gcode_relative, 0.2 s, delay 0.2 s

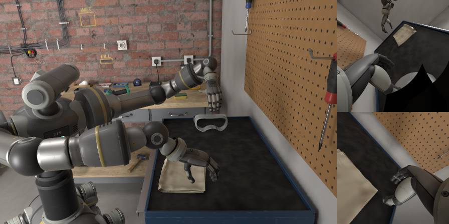R 750 234 71, 12 15 -98, 58 79 19, 45, tips 13 10 104, 18 68 105, 3 68 105, -11 69 102, -23 70 92. L 483 606 125, 4 0 -100, -73 68 -3, 66, tips 12 0 104, 18 -78 105, 4 -78 105, -11 -79 102, -23 -79 90. Camera 1143 -222 508, -71 61 -36, 67 74 -5

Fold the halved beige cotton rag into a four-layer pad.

T1 G91 G1 X0.0 Y0.0 Z0.0 A0.0 B0.0 C0.0 S44.9
T2 G91 G1 X0.0 Y0.0 Z0.0 A0.0 B0.0 C0.0 S65.8
